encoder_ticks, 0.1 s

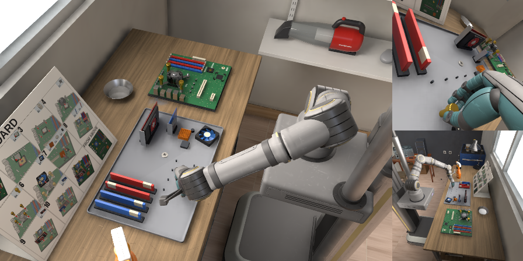R joints -92 50 -52 92 3 64 106, 384 280 38, 0 0 -100, 51 -86 0, 11, tips 12 26 105, 18 49 106, 3 50 105. Torso joints 490. Base. Camera 207 797 926, 18 -63 -76, -95 -31 3
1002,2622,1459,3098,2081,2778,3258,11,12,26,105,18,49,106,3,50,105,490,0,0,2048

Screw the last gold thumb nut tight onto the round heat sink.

992,2599,1440,3106,2072,2791,3246,0,13,35,102,17,42,104,4,47,104,490,0,0,2048
